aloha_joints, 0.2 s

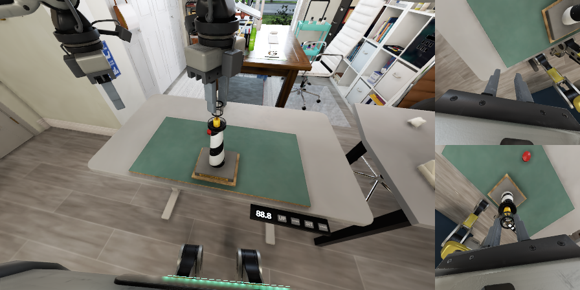R joints 117 8 -99 85 -63 88 21, 412 26 279, 1 0 -100, 80 -61 0, 28. L joints 123 57 -113 98 -72 93 -11, 442 296 255, 0 0 -100, -76 -65 0, 31. Torso joints 334. Base. Head 4 49. Camera 118 5 470, 65 4 -75, 7 -100 0
[2.140, 0.986, -1.966, 1.714, -1.258, 1.620, -0.195, 0.29, 2.050, 0.147, -1.729, 1.489, -1.098, 1.534, 0.375, 0.25, 0.334, 0.000, 0.000, 0.000, 0.068, 0.855]

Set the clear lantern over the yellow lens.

[2.141, 0.986, -1.966, 1.714, -1.258, 1.620, -0.195, 0.29, 2.038, 0.145, -1.736, 1.494, -1.108, 1.520, 0.379, 0.20, 0.334, 0.000, 0.000, 0.000, 0.069, 0.853]
